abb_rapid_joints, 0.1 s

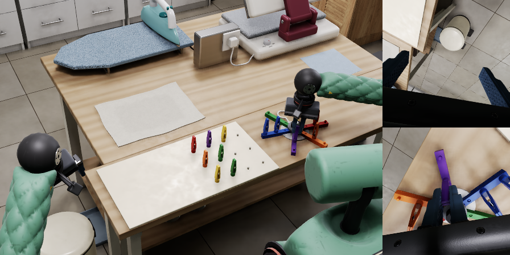R joints 94 61 -84 124 -84 96 -82, 623 -272 77, 1 -1 -100, 57 82 0, 11. L joints 128 99 -85 125 -71 104 -133, 454 567 295, 37 -17 -91, -23 94 -26, 110. Torso joints 452. Base. Camera -440 630 1214, 69 -32 -65, -40 -92 3
T_ROB_R: MoveAbsJ [94.1,61.4,-84.2,124.4,-84.1,96.4,-81.7], vmax, fine, tool0;
T_ROB_R: g_MoveTo 11.4;
T_ROB_L: MoveAbsJ [127.7,99.3,-84.7,124.9,-71.4,103.6,-132.5], vmax, fine, tool0;
T_ROB_L: g_MoveTo 110.0;
Set_torso [451.6];
Set_base [0.0,0.0,0.0];

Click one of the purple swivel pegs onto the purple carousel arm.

T_ROB_R: MoveAbsJ [93.4,61.6,-85.4,124.4,-85.2,95.0,-82.0], vmax, fine, tool0;
T_ROB_R: g_MoveTo 0.4;
T_ROB_L: MoveAbsJ [127.6,99.3,-84.8,125.0,-71.5,103.5,-132.5], vmax, fine, tool0;
Set_torso [453.2];
Set_base [0.0,0.1,0.0];
